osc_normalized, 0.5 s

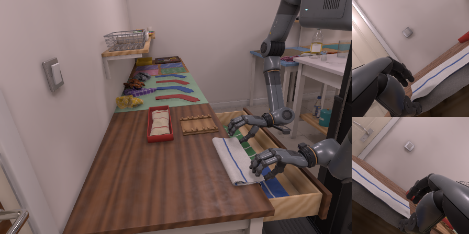R 362 -76 824, 71 3 -71, 71 2 71, 46, tips 17 15 124, 26 78 124, 6 78 125, -15 78 121. L 357 177 826, 71 2 -71, -71 -2 -71, 46, tips 17 -15 124, 26 -78 125, 6 -78 125, -15 -78 121. Base. Camera 632 783 1325, -1 -91 -41, -100 5 -8

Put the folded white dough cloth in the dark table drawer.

[-0.005, -0.001, -0.049, 0.001, -0.049, 0.001, 0.04, 0.000, 0.000, 0.000, 0.000, 0.000, 0.000, 0.000, 0.000, 0.000, 0.000, 0.000, 0.000, -0.003, 0.001, -0.043, 0.011, -0.061, 0.000, 0.03, 0.000, 0.000, 0.000, 0.000, 0.000, 0.000, 0.000, 0.000, 0.000, 0.000, 0.000, 0.000, 0.000, 0.000, 0.000]
